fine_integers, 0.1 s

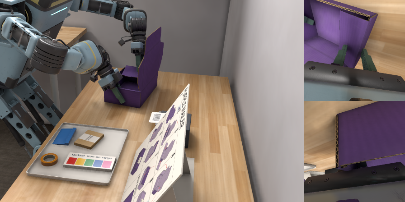R 501 -176 27, 56 -7 -82, 14 99 1, 13. L 526 53 76, 17 -41 -89, 15 91 -39, 38. Base. Camera 815 -1403 656, -14 88 -45, 98 18 4
50072,-17622,2711,1781,25342,-412,1308,52625,5291,7649,1634,28749,-6128,3849,0,0,0

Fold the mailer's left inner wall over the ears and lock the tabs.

50252,-17722,1614,1829,25141,-558,1308,52867,4907,6770,1633,27710,-3542,3813,-1,8,3
